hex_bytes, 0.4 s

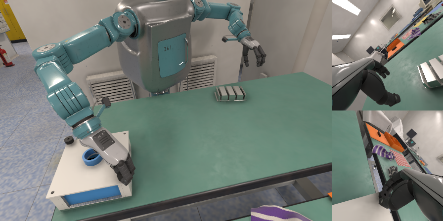R -146 398 296, 0 100 0, 76 0 -65, 20, tips 15 27 124, 24 62 125, 6 63 125. L 405 372 885, 14 94 -31, -37 34 87, 61, tips 15 -9 125, 21 -85 125, 4 -85 125. Base. Camera 503, -5 57 82, 100 8 0

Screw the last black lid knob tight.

7F97FD7FF8037F893CF317F78157F68077FB7FB8057EA7FB8008008008008008005D1800800800800800800800800800800800800
